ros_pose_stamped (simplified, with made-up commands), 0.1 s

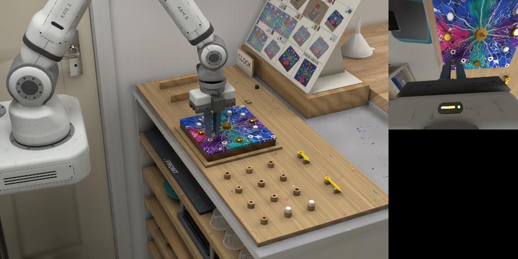R 495 -77 86, -1 -1 -100, 99 16 -1, 12. Base. Camera 115 -1494 952, 20 84 -51, 97 -24 -2
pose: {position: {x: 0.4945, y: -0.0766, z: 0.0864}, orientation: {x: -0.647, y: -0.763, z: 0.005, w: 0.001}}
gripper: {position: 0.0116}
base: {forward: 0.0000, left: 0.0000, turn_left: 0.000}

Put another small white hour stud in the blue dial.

pose: {position: {x: 0.4932, y: -0.0592, z: 0.0792}, orientation: {x: -0.647, y: -0.763, z: 0.003, w: 0.003}}
gripper: {position: 0.0000}
base: {forward: 0.0001, left: 0.0000, turn_left: 0.000}
